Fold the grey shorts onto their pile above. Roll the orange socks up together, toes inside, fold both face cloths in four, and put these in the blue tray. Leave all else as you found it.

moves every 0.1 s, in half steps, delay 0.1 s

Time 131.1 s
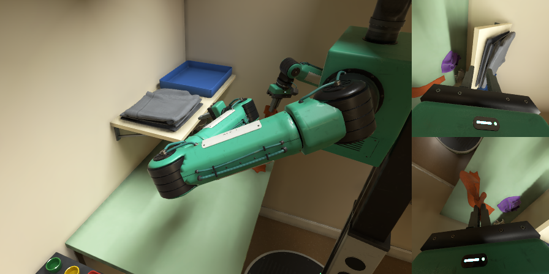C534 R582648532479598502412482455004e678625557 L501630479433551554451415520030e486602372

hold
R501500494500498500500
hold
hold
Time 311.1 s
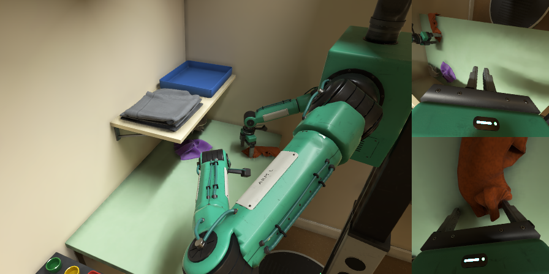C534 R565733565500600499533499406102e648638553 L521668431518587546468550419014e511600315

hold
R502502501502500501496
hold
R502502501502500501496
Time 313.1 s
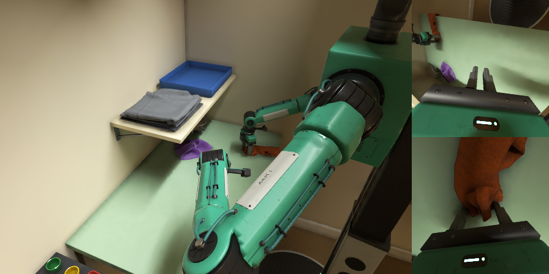C534 R565733565500600500533499406063e648638553 L521668431518587546468550419014e511600315

hold
R502502501502500501496
hold
R502502501502500501496
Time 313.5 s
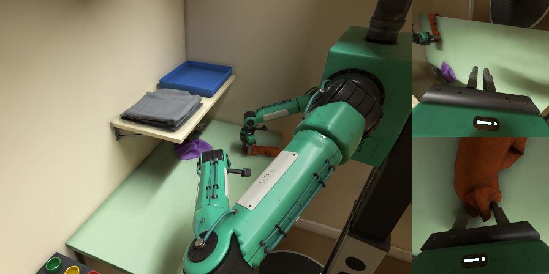C534 R565733565500600500533500406056e648638553 L521668431518587546468550419014e511600315

hold
R503502499500500500496
hold
R502502501502500501496
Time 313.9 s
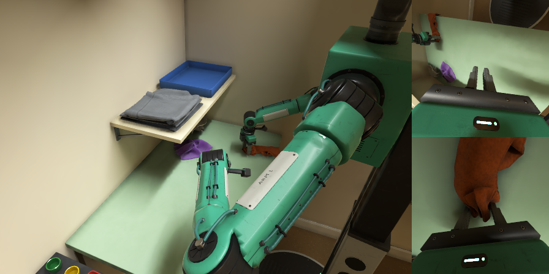C534 R565733565501600500533500406048e648638553 L521668431518587546468550419014e511600315

hold
R504502500502500501496
hold
R502502501500500500496
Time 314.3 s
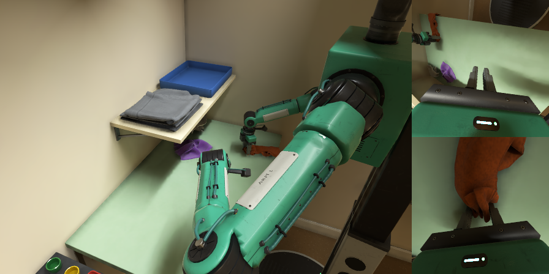C534 R565733565500600500533500406040e648638553 L521668431518587546468550419014e511600315

hold
R502502501500500500496
hold
R502502501502500501496
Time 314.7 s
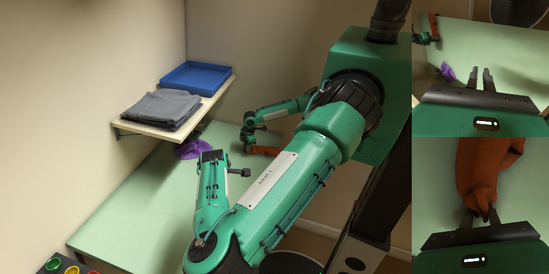C534 R565733565501600500533500406033e648638553 L521668431518587546468550419014e511600315

hold
R504502500502498501496
hold
R502502501500500500496
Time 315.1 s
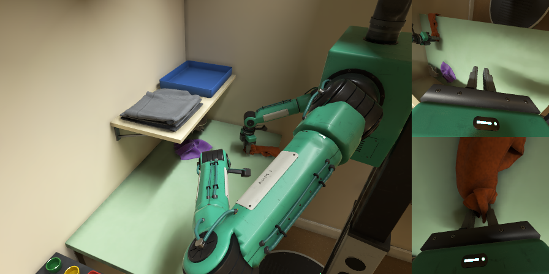C534 R565733565500600500533500406025e648638553 L521668431518587546468550419014e511600315

hold
R503502499500500500496
hold
R502502501501500503496
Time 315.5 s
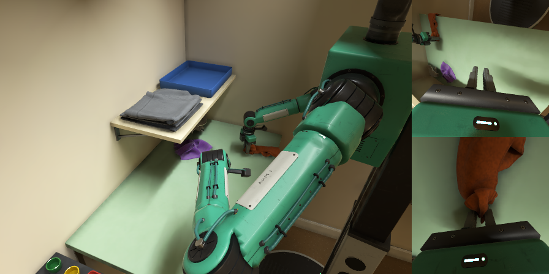C534 R565733565501600500533500406018e648638553 L521668431518587546468550419014e511600315

hold
R504502500500500500496
hold
R503502499500500500497
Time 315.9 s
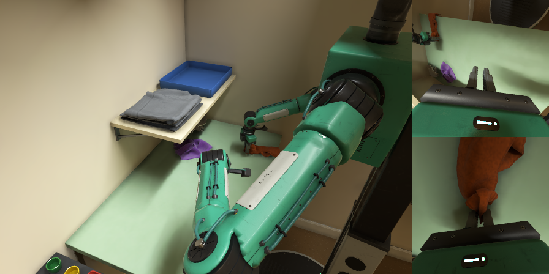C534 R565733565500600500533500406013e649638553 L521668431518587546468550419014e511600315

hold
R503502499500500500497
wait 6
R499490497501500503497
R492474493499502506500
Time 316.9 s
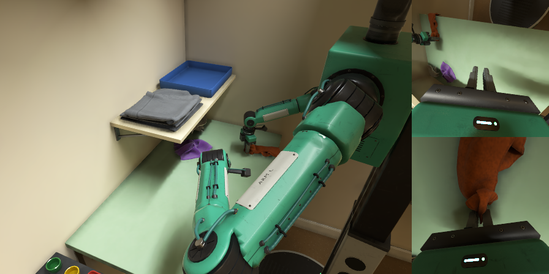C534 R565733565500600500533500406010e648638553 L521668431518587546468550419014e511600315

R485454489497504510497
R480440486496504511500
R480436482496504511500
R480436482496504511500
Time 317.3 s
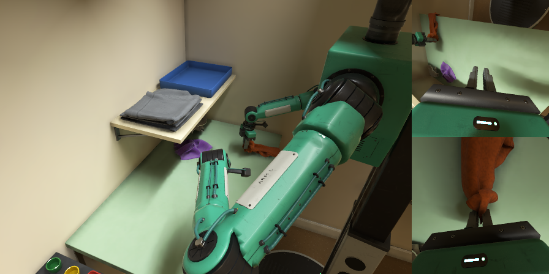C534 R561723562493600498531500405010e652636555 L521668431518587546468550419014e511600315

R478438478496506514500
R479438476496508514500
R478440474495508516500
R479440472497508517500
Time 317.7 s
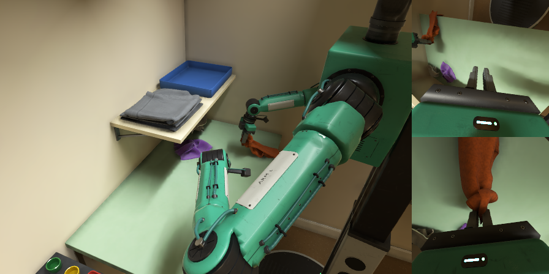C534 R557710558483599496526501403010e656633557 L521668431518587546468550419014e511600315

R479442469497510517500
R478444466497510517500
R479444465496510519500
R479444465496510519500
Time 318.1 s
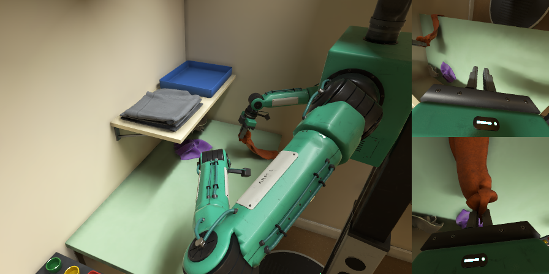C534 R552698551471596496519502402009e660632557 L521668431518587546468550419014e511600315

R477446464497510517500
R478446462497508517500
R478446462497508517500
R477446464497510517500
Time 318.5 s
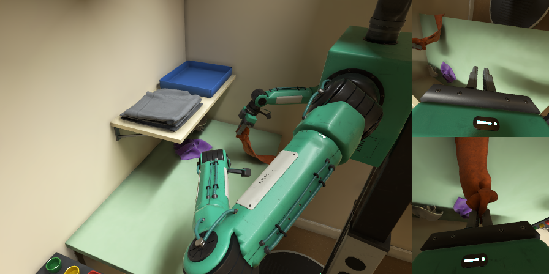C534 R547686544458591496512502401009e662633555 L521668431518587546468550419014e511600315

R478446462497510517500
R478446462497510517500
R480446463499510518500
R480446463499510518500
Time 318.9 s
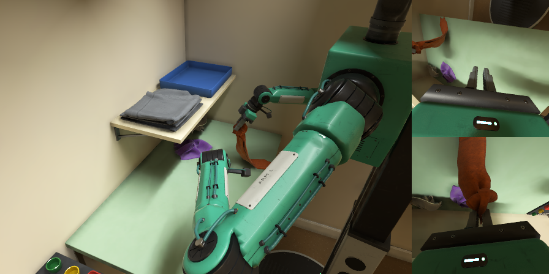C534 R541675536447585498504501400009e662636553 L521668431518587546468550419014e511600315

R480444463499510518500
R479444465501510519500
R479444465501510519500
R479444465502512517500
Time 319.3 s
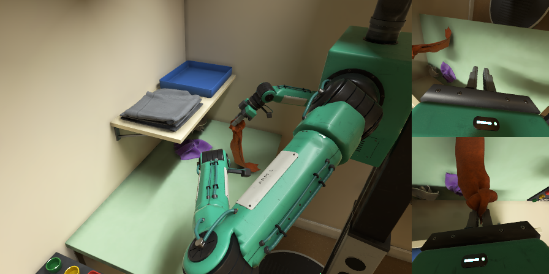C534 R537663528437577503497501400009e660640548 L521668431518587546468550419014e511600315

R479444465503512518500
R479444465502510520500
R479444465502510520500
R481444466503512518500
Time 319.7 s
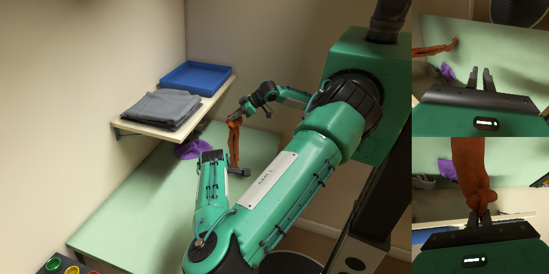C534 R532651521427568509489502401009e656646542 L520668431518587546468550419014e511600315

R481444466503512518500
R481444466501512519500
R482442467502512520500e463520465
R486440469503512518500e463518465
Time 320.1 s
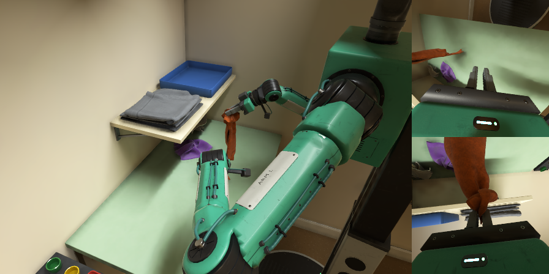C534 R527639514420557517480501402009e649652533 L520668431518587546468550419014e511600315

R487440470503510518500e461520459
R489440471503510518500e460520456
R491438472503512518500e458516460
R491436472505512519500e456512461
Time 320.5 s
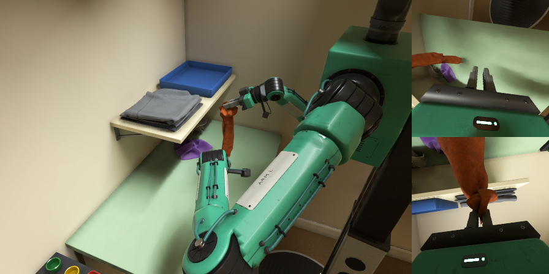C534 R524627507415546525472501404009e641656525 L521668431518587546468550419014e511600315

R493436473505510519500
R495438476506510517500
R498452483505508512500
R499466490502506508500
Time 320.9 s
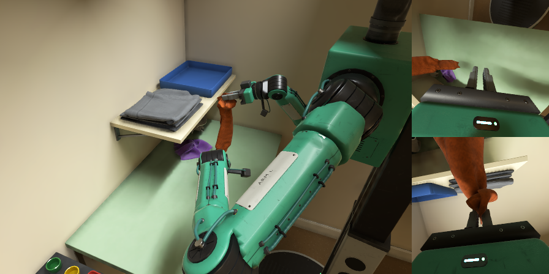C534 R522614502412534533465501406009e632658517 L520668431518587546468550419014e511600315

R500482496501504505500
hold
hold
hold
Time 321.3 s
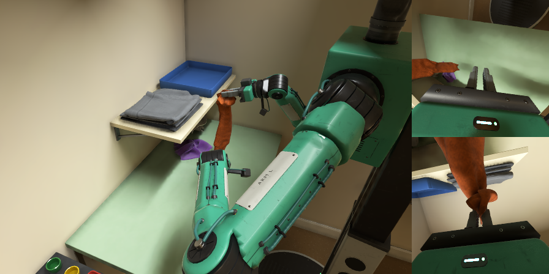C534 R521611501412531535463500407009e628658514 L520668431518587546468550419014e511600315

hold
hold
R503500502
hold
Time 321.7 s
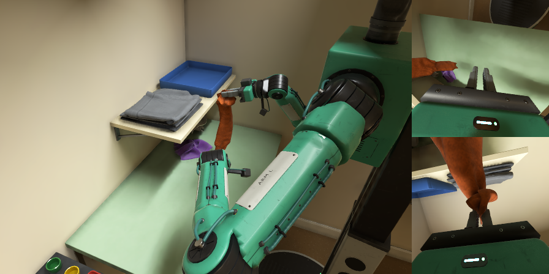C534 R521611501412531535463500407009e628658514 L520668431518587547468550420014e511600315

hold
hold
R504498500
hold
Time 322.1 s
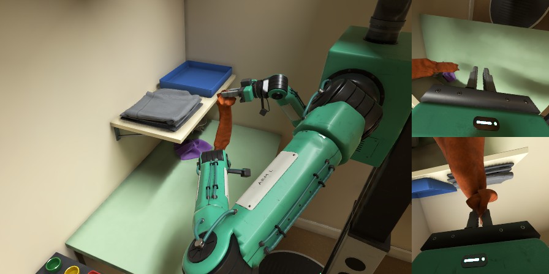C534 R521611501412531535463500407009e629658514 L520668431518587546468550419014e511600315

hold
hold
hold
hold
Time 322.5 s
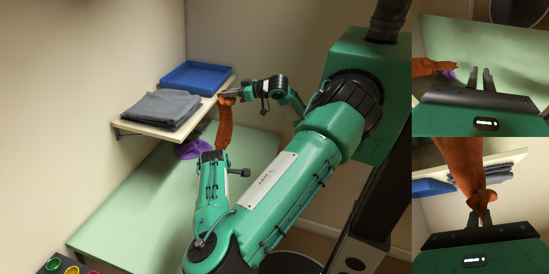C534 R521611501412531535463500407009e629658514 L520668431518587546468550419014e511600315

hold
hold
hold
hold
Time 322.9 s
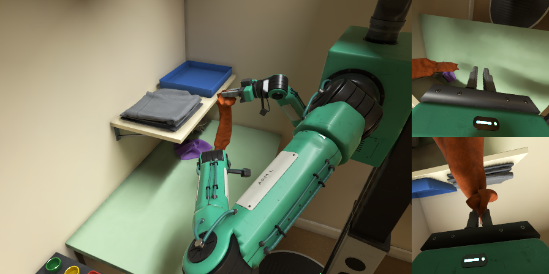C534 R521611501412531535463500407009e629658514 L520668431518587546468550419014e511600315

hold
hold
hold
hold
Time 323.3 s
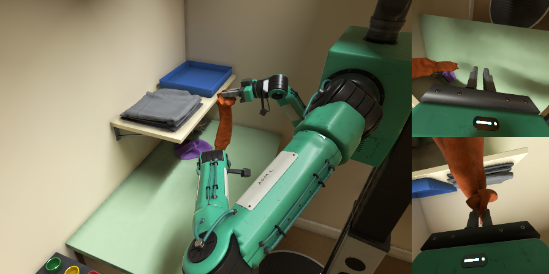C534 R521611501412531535463500407009e629658514 L520668431518587546468550419014e511600315

hold
hold
hold
hold
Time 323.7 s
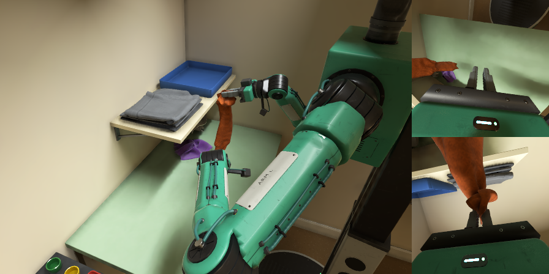C534 R521611501412531535463500407009e629658514 L520668431518587546468550419014e511600315

hold
hold
hold
hold
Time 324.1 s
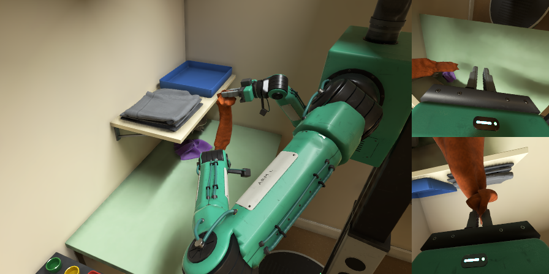C534 R521611501412531535463500407009e629658514 L520668431518587546468550419014e511600315

hold
hold
hold
hold
hold
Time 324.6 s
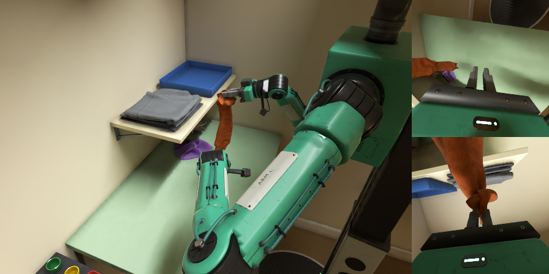C534 R521611501412531535463500407009e629658514 L520668431518587546468550419014e511600315

hold
hold
hold
hold
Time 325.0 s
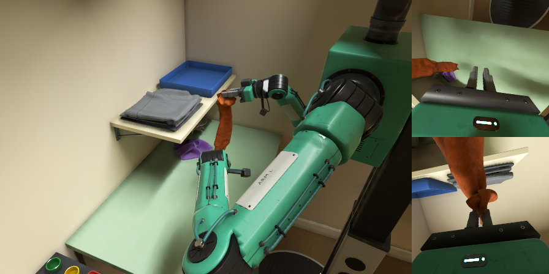C534 R521611501412531535463500407009e629658514 L520668431518587546468550419014e511600315

R510508494498500496500
R518522485497500494500
R525536477495500488500
R531548474494502483500e520508481
R532556477491502479500e522508482
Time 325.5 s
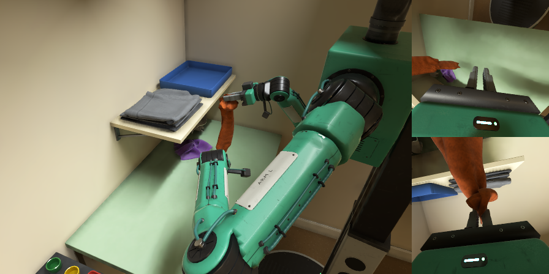C534 R524616498413536534463500407009e631659512 L520668431518587546468550419014e511600315

R528560484491500479500e522506485
R518564492490502478500e517506487
R511566504491504476500e510504490
R508562518490504478500
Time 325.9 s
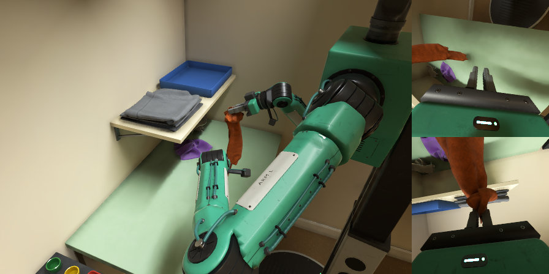C534 R529628494420551532463500407009e636661508 L521668431518587546468550419014e511600315

R505558531491504479500
R506554542490504481500
R505550547490506481500
R507548548492506482500
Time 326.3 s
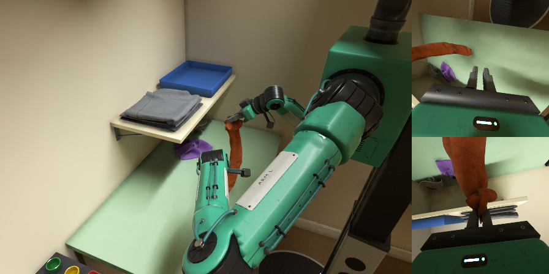C534 R529642500430565530460500408009e638661509 L520668431518587547468550420014e511600315

R508548546492506482500
R511550545491508483500
R511550545490512485500
R513552545490516485500e503500506
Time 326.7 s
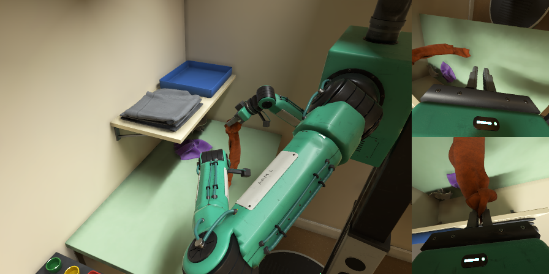C534 R530652510441576529456500410009e640660512 L520668431518587546468550419014e511600315

R514552543490520485500
R512552544490520485500
R513552542490520485500
R514550543489522487500
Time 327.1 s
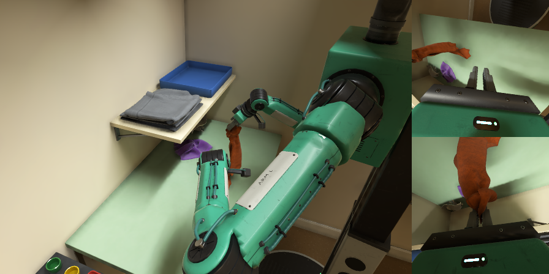C534 R532664519454584529445499417009e640660512 L520668431518587546468550419014e511600315

R516550544489522487500
R516550544490520485500
R516550544490520485500
R519550543490522490500
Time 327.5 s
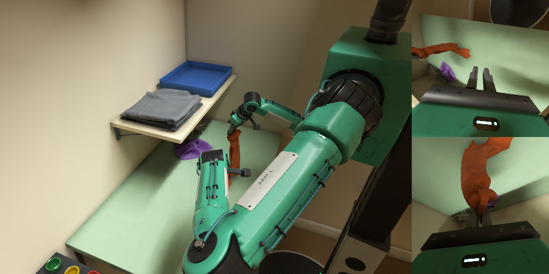C534 R535675528468590528433499426009e639660511 L520668431518587546468550419014e511600315

R521550544489524491500
R522550542489524491500
R522548542490524494500
R522548542490524494500
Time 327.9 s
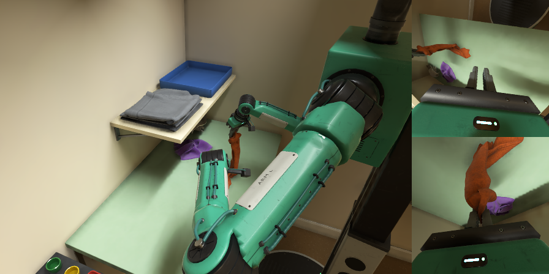C534 R539687537479595525422499438009e638661510 L520668431518587546468550419014e511600315

R522550542488524493500
R522548542488524493500e491496508
R523548543490522494500
R522548545490522494500
